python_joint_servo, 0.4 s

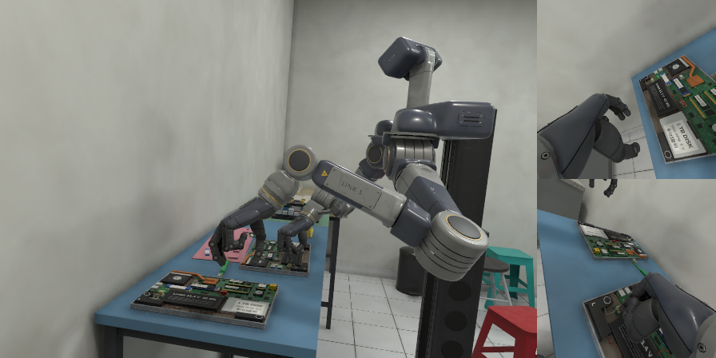R joints 47 42 -107 116 18 -57 41, 364 39 34, 5 21 -98, 76 63 17, 0, tips 21 44 80, 18 45 124, 6 43 74, -10 40 66, -22 39 59. L joints 93 65 -74 109 57 -77 19, 432 427 152, 0 0 -100, -98 -20 0, 52, tips 15 -13 124, 24 -80 125, 7 -80 125, -10 -40 66, -22 -39 60. Torso joints 604. Base. Camera 259 1136 404, 17 -98 -11, -98 -18 7
right.servo_j([0.818, 0.726, -1.874, 2.030, 0.306, -0.989, 0.711])
right.gripper.move(0.000)
right.move_thumb(0.021, 0.044, 0.080)
right.move_index(0.018, 0.045, 0.124)
right.move_middle(0.006, 0.043, 0.074)
right.move_ring(-0.010, 0.040, 0.066)
right.move_little(-0.022, 0.039, 0.059)
left.servo_j([1.615, 1.131, -1.294, 1.897, 0.999, -1.341, 0.334])
left.gripper.move(0.052)
left.move_thumb(0.015, -0.013, 0.124)
left.move_index(0.024, -0.080, 0.125)
left.move_middle(0.007, -0.080, 0.125)
left.move_ring(-0.010, -0.040, 0.066)
left.move_little(-0.022, -0.039, 0.060)
torso.move(0.604)
base.move(0.000, 0.000, 0.000)

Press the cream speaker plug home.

right.servo_j([0.769, 0.742, -1.808, 2.071, 0.354, -1.087, 0.711])
right.move_thumb(0.021, 0.044, 0.081)
right.move_index(0.016, 0.049, 0.125)
right.move_ring(-0.010, 0.040, 0.067)
right.move_little(-0.022, 0.039, 0.060)
left.servo_j([1.617, 1.135, -1.289, 1.902, 1.004, -1.346, 0.335])
left.move_little(-0.021, -0.039, 0.060)
torso.move(0.603)
